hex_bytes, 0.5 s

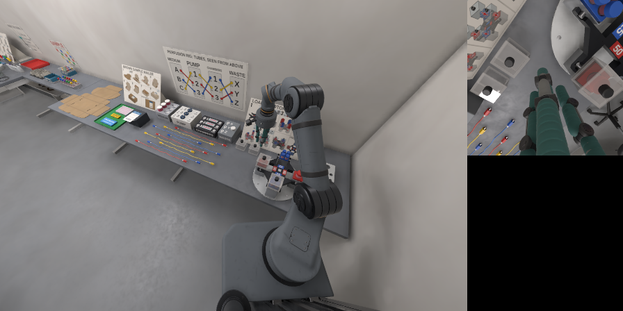R 157 658 610, 0 100 -1, 85 -1 -53, 31. Base. Camera 1631, 0 79 61, 100 0 0

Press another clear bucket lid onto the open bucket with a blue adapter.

A255D1AF97F7809802C23800800800
